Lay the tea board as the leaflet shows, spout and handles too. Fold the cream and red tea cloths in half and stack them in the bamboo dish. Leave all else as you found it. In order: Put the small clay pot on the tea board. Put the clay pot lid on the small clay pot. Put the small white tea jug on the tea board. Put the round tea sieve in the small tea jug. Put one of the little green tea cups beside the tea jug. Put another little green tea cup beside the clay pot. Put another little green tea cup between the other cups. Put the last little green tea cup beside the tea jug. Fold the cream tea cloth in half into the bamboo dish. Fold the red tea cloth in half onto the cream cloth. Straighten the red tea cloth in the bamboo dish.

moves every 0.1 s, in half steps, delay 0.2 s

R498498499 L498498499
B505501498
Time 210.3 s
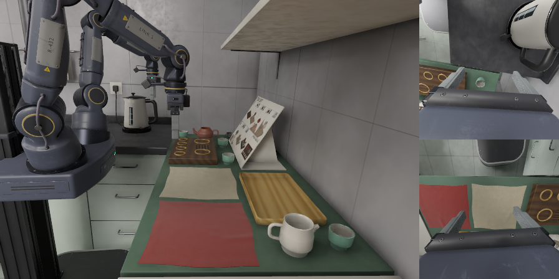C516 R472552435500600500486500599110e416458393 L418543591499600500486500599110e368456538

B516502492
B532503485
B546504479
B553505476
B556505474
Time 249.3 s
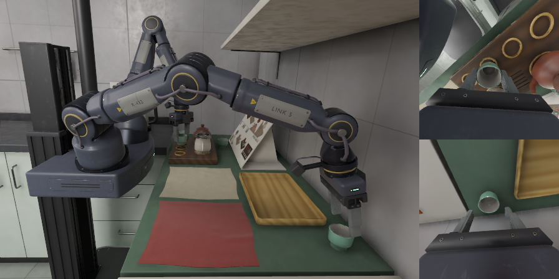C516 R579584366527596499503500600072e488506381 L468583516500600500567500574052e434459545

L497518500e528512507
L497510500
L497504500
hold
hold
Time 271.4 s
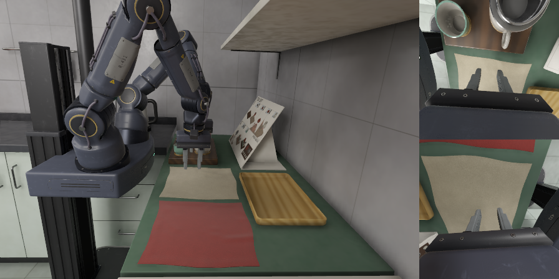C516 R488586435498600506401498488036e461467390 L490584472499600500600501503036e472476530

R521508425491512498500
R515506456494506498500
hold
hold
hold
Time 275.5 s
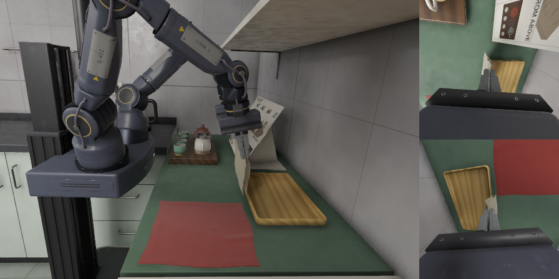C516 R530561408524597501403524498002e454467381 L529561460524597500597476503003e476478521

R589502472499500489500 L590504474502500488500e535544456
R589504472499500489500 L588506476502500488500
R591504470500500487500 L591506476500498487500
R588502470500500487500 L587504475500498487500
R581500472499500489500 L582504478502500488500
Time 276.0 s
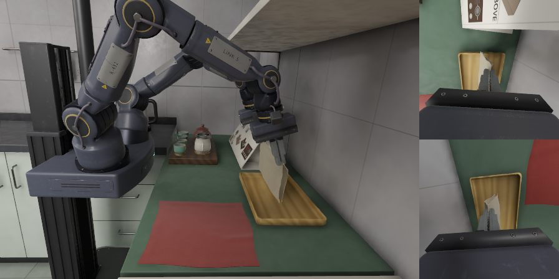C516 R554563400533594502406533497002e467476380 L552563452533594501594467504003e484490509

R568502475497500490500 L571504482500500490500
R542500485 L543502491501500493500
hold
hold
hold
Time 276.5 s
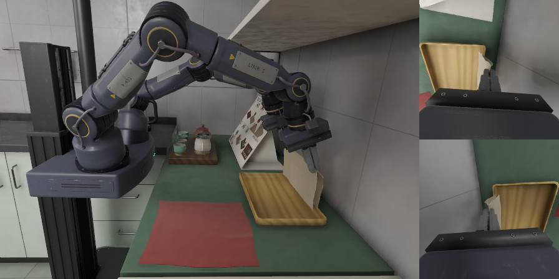C516 R571564395540592502408540497002e474484380 L569564447539592501592461504003e488499500

hold
hold
L499500504
hold
hold
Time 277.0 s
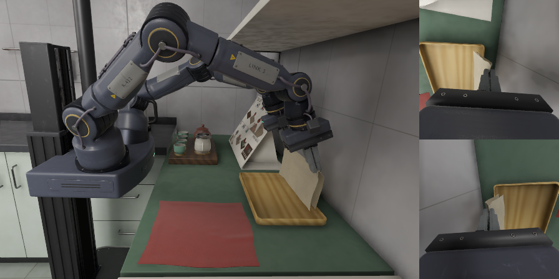C516 R571564395540592502408540497002e474484380 L569564447540592501592460503003e488499500

hold
hold
hold
R496500499 L498502506
R494518498 L496520505
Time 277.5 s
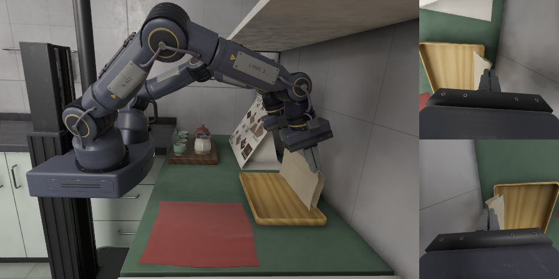C516 R571564395540592502408540497002e474484380 L569564447540592501592460503003e488499500

R490538500500502503500 L492540504499500504500
R478550498499502507500 L479552504501500508500
R466550498498500509500 L466552504501500508500
R454544497498500509500e497506488 L455548502501500508500
R446542498500500510500 L448544502500498510500
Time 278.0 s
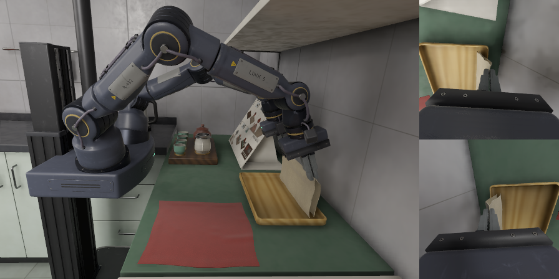C516 R568572395537593502407537497002e476486380 L566572447537593501593463503003e489501500

R441542497500500510500 L445544502500498510500e505504517
R444540496500500510500 L446542503500500510500
R448540497498500509500 L449542503500500510500
R451538497498502509500 L452540503501500508500
R454536497498502509500 L455538502501500508500
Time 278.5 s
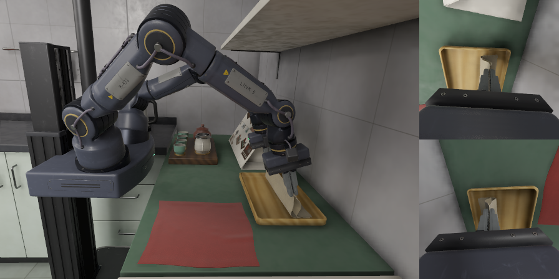C516 R555584394529596502404529497002e474485377 L553584446529596500596471504003e490501504

R454534497498500509500 L455536502501500508500
R456532498498500509500 L458534502499500507500
R461528497499500507515 L463530501499500507514
R474518497 L475520503
R488508498 L488508503
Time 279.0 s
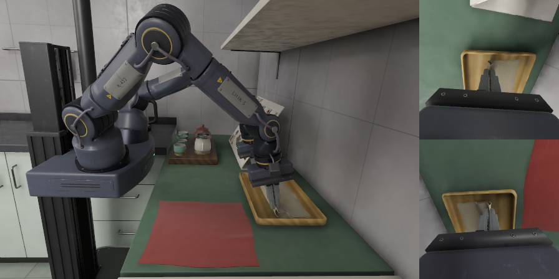C516 R544593394522598501403522497002e473486376 L542593446522598500597478503003e490501505

R494502501 L495502503
hold
hold
hold
hold
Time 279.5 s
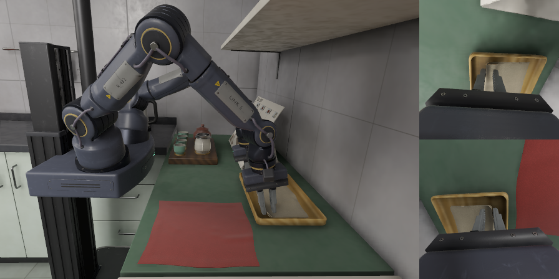C516 R542595394521598501402521497017e474486376 L540595446521598500598479504017e490501505

hold
hold
hold
R498496503
R496496505
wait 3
R492488501 L492488501
R483474502 L483474502
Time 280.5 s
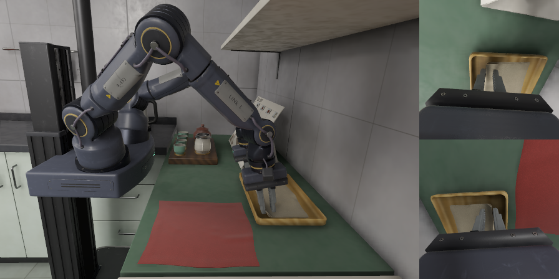C516 R542595394521598501402521497017e473485376 L540595446521598500598479504017e490501505

R469450501 L469452501
R457440496499500502519 L457440496500500500519
R446456475499500504500 L446456475500500503500
R437486450499500507500 L439486451499500507500e496498473
R426504426501502511500 L429504425500500513500
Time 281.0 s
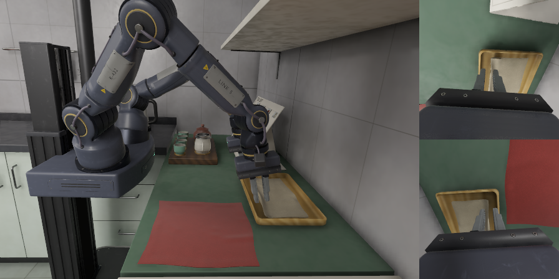C516 R534585392520598500402520497017e464477375 L532585444520598500598480504017e486493506

R418506414500502513500 L421504414500500513500
R410504408499502514500 L411504406500502513500
R410504410499500514500 L412506409500502513500
R410506410500500513500 L412506409499502514500
R410506410500502513500 L415506411499502514500
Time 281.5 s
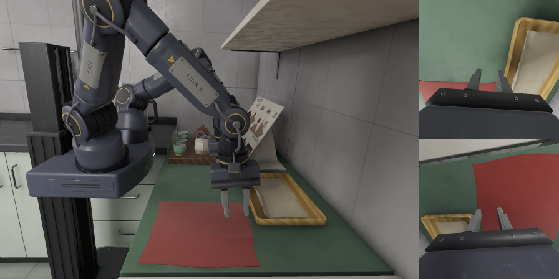C516 R513586370509600500400509498036e450473367 L511586422509600500600491503036e484496490

R422504422500502513500 L425504424498500512500
R439502441500500510500 L439502441498500509500
R467500468498500506500 L465500467
R487498490
hold
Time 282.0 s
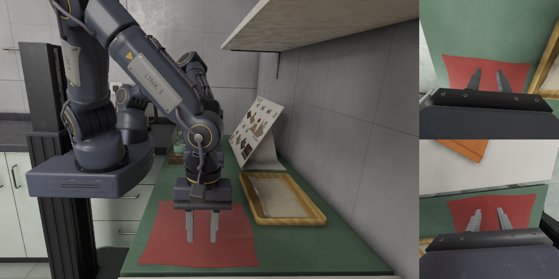C516 R495588352500600500400500499036e442472363 L494588404500600500600500502036e480500476

hold
R499520504 L500520500500502500500e510522497
R498540506500502500500 L500542497e510532490
R498548506 L501550498
R498542503 L500540500
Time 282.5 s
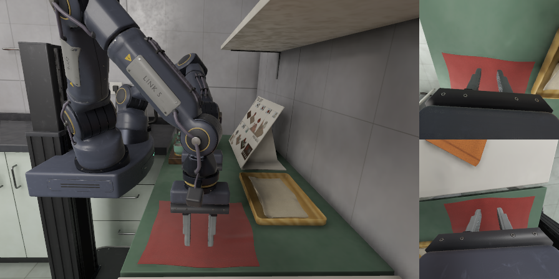C516 R495592352500600500400500499036e444474361 L495592404500600500600500501036e482503475

R498528503 L498528503
R498516503500500500490 L498516503500500500490
R499506502 L498508503
R498500499500500500490 L499502504500500500490
L498502506500500500490
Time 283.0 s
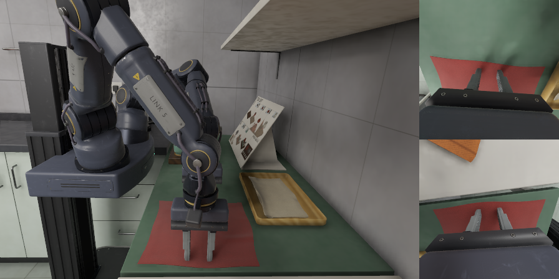C516 R495599353500600500400500500036e448478359 L495599403500600500600500501032e482507474

R498502496 L496502505500500500490
R497502498500500500490 L495502506500500500490
R497502498500500500490 L495502506500500500492
R498502496500500500490 L498502506502500501494
hold
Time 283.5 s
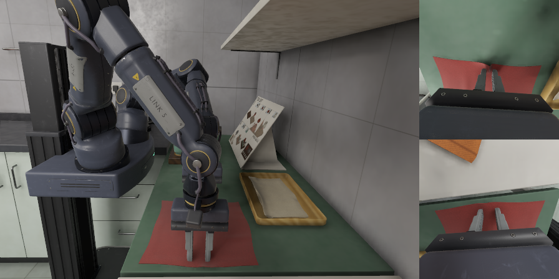C516 R495599352500600500400500499027e448478359 L495599404501600499600500501007e482506474

L498502506502500501495
R497502498498500499491
R497502498498500499491
hold
R497502498499502502500
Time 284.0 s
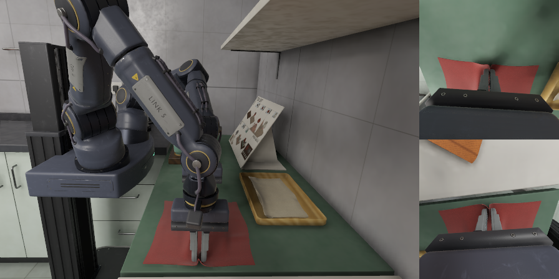C516 R495599352500600501400500499008e447478359 L495599404500600499600500501002e482506474

hold
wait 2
R497500498 L498500506
R497490498 L498490506
R497478498 L498478506
R497466500498500499495 L498468503
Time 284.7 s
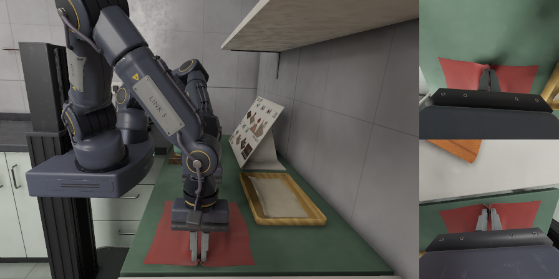C516 R495598352500600500400500500007e447478359 L495598404500600500600500501002e482506474

R498462503 L498464503
R498476503 L499476502
R499490502
hold
hold
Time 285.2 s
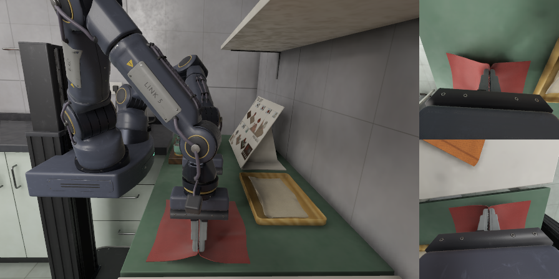C516 R495592352500600500400500500002e444474361 L495592404500600500600500501002e481503475

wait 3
R499466502 L498464503
R500432503 L500430503
R505408507 L505408507
R516406512 L516408512e493468522
R535410520501498493500 L534412522499500492500e493466528
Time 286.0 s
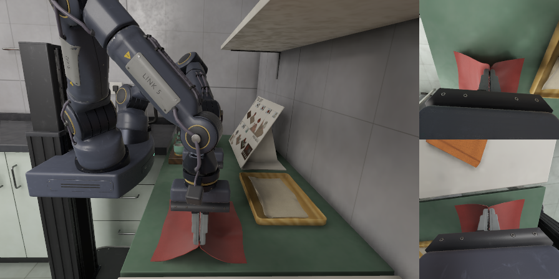C516 R495583352500600500400500500002e439469365 L495583405500600500600500501002e480497478

R555422531501498486500 L552422531500500484500
R567444541501500480500 L567444541501498480500
R579462548502498478500 L578464547502498478500
R585478550502498478500 L584478552502498478500
R590484551501500480500 L584482552501498480500
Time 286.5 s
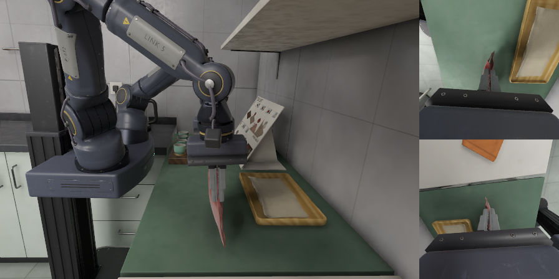C516 R508564359511599500401511499002e436465370 L508564412511599500599489502002e478489486

R584490549500500484500 L581490549500500484500
R582494548500500487500 L581494549500500487500
R579498548499500489500 L579498548500500490500e518516525
R579500548499498489500 L579500548500500490500e520520523
R579500548500498490500 L579502548500498490500e518520519
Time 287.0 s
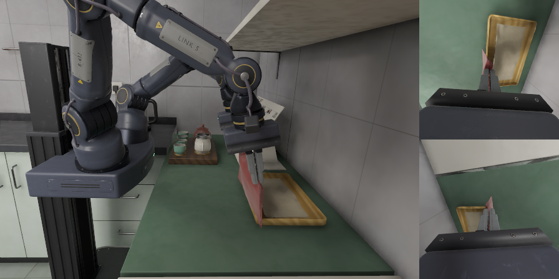C516 R531561372524597501403525498002e448470370 L530561424524597500597476503002e481489493

R579500545500500490500 L578502547500498487500e516518515
R581502546500500490500 L578504547500500487500
R578502547500500487500 L577502548500500490500
R578500547500500487500 L578500547500500490500
R578500547500500490500 L578502547500500490500
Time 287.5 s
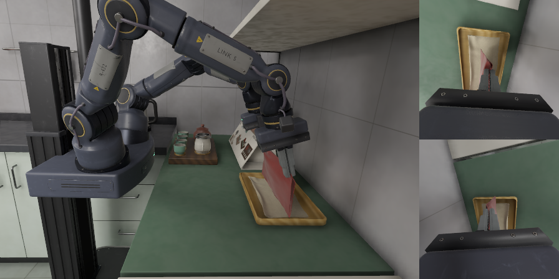C516 R553562384532595501405532498002e463477374 L551562436533594501594467503002e485494498

R573502543499498492500 L572504545500498490500
R563500540499500492500 L563500540499498492500
R537498524501500493500 L535498523499500494500
hold
L499498502
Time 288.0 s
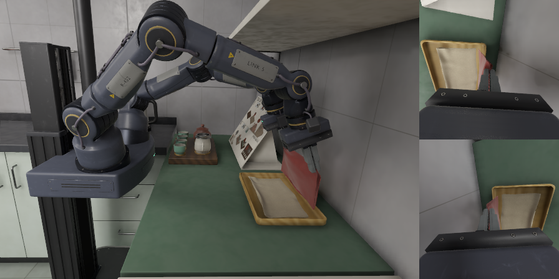C516 R572563395540592501408540497002e475485381 L570563447540592501592460504002e489500499

hold
hold
hold
L496498502
hold
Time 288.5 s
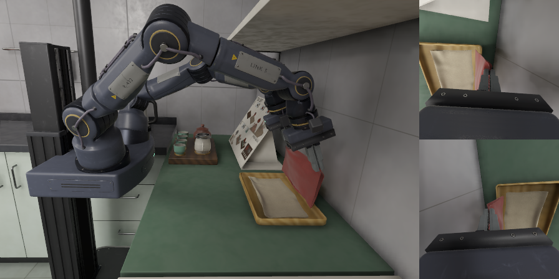C516 R573563395541591502409541497002e475485380 L571563448540592501592460503002e489500499

hold
hold
hold
hold
R496518502499500502500 L496520502
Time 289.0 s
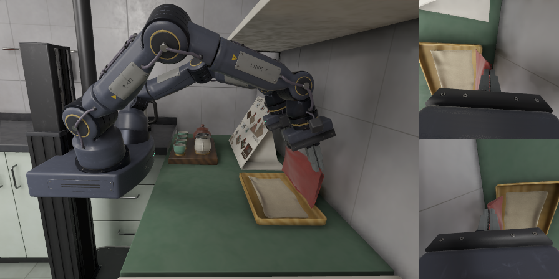C516 R573563395540591502409541497002e475485380 L571563448540592501592460504002e489500499

R490540503499500504500 L492540501499500504500
R480552502499500507500 L479552501499500507500
R467548499499500507500e506514487 L466548501499500507500
R454546499500500510500e498506486 L453544501501500508500
R447542499500500510500e495500491 L449542500500500510500e505506517
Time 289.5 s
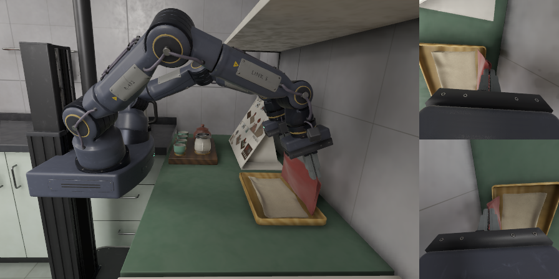C516 R570571395537593501407537497002e477487379 L568572447537593501593463504002e490502500

R444542499500500510500 L444544499498500512500
R446540500500500510500 L446542500500500510500
R450538501500500510500 L449538500500500510500
R454536499499500507500 L454536499498500509500
R454536499499500507500 L456536501499500507500
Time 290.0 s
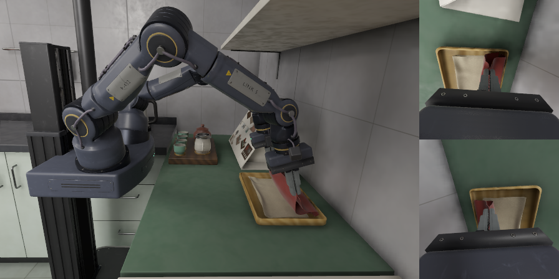C516 R557583394529596501404529497002e475486377 L555583447529596501596471504002e490502504

R457534499499500507500 L454534499499500507500
R459532500499500507500 L457532499499500507500
R464528500499500507515 L464528500499500507515
R476516501 L479516501
R489506501 L489506501
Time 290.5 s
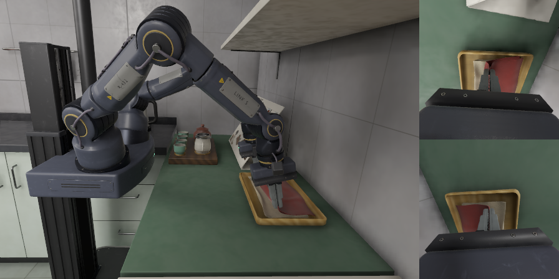C516 R546593394522598501403522497002e474486376 L544593446522597500597478504002e491502505

hold
R499498502
hold
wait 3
R492488501 L492488501
R482474501 L483476502
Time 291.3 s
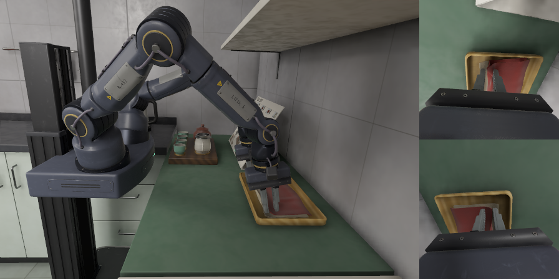C516 R544594394521598501402521497017e474487376 L542594446521598500598479504017e491502505

R469450501 L469452501500500500500
R456436501499500502540 L456436501500500500540
R446440500499500504540 L444440499499500504540e481460518
R436454500500500510540 L437454498500500510540e485470519
R423456497500500516540 L424456498500500516540e483470518
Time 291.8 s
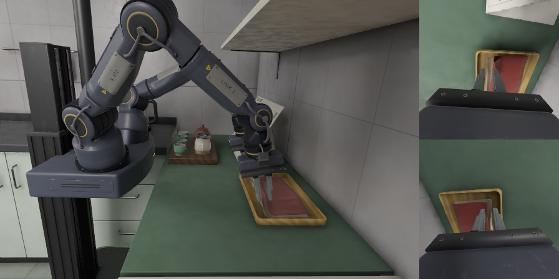C516 R535583394520598500402520497021e464477376 L533583446520598500598480504017e486493508

R410448497499500517540 L410448497499500517540e478462518
R402444498499500517540 L400444497499500517540e474462520
R403446499499500517540 L404446498499500517540
R417454498499500517531 L417452498500500516540
R437464498500500513500 L437464498500500513534
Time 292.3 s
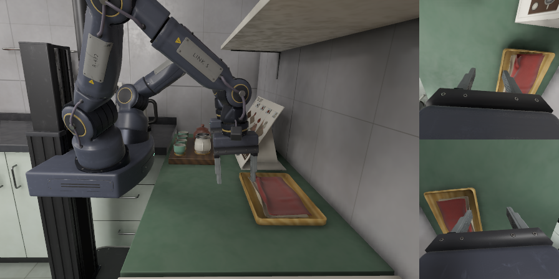C516 R513570393506600500400506497093e447466376 L511570445506600500600494504076e480483513

R466480498 L466480501
R487492500500500503500
hold
hold
L529512502500494500460
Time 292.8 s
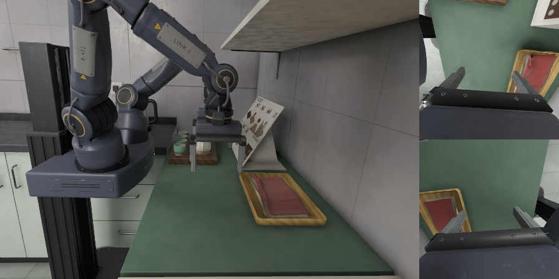C516 R505565392500600500400500497110e441463377 L503565445500600500600500504110e477480515

L562524503500488500460
L583532505499486502460
L590534506500484500460
L590534506500484500460
L590534506500484500460
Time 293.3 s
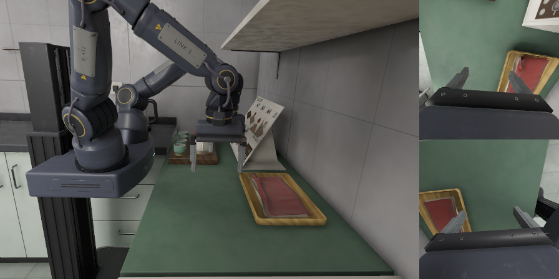C516 R505565392500600500400500497110e441463377 L519572446499600500599501514078e483488511

L592536507500484497460e532562472
L589536504500484497460e531568468
L583540505498484499460
L572544503498486499500
L544550502
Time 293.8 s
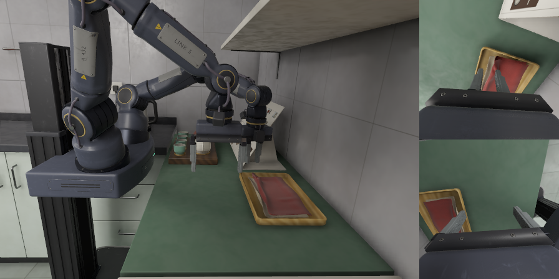C516 R505565392500600500400500497110e441463377 L543582447499600500596501528012e491504503

L517552501
L494544501501500498500
L482532501
L472516500
L466506501
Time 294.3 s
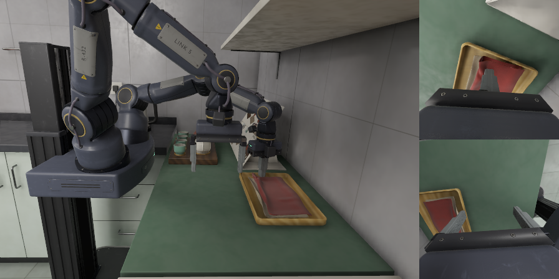C516 R505565392500600500400500497110e441463377 L547594446499600500595501531000e493513499

L464500500
L467498499
L472484500
L479466501
L484450500
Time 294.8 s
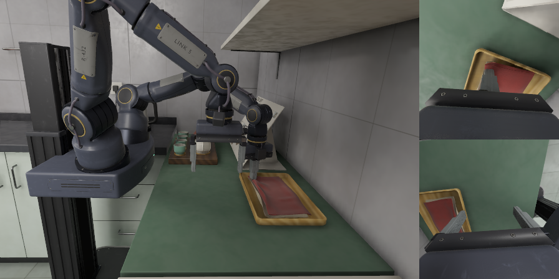C516 R505565392500600500400500497110e441463377 L539594446500600500595500531000e492507503

L489446501
L492466501
L496486502
hold
L499498502
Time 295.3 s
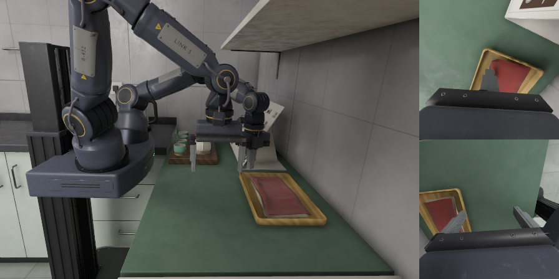C516 R505565392500600500400500497110e441463377 L537585446500600500595500531000e490501504

L494496501500500500540
L477484500500500500540e496488512
L454470499500500500540
L433454500498500499540
L419444499500500500540
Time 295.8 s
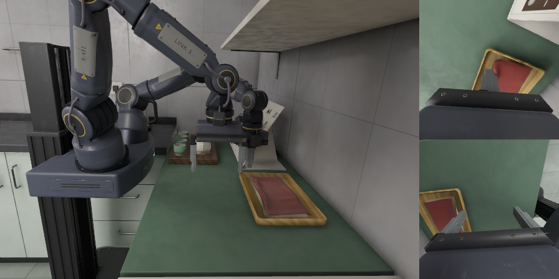C516 R505565392500600500400500497110e441463377 L532582446500600500595500531003e489498506

L412440499500500500540
L413442497500500500540
L427450498500500500540
L446464498502500501540
L470482499500500503535
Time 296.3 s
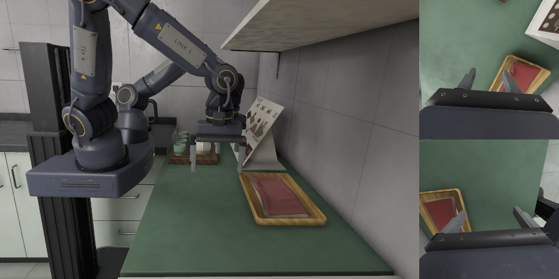C516 R505565392500600500400500497110e441463377 L512567445501600500595499531075e479482512

L489492501
hold
hold
hold
hold
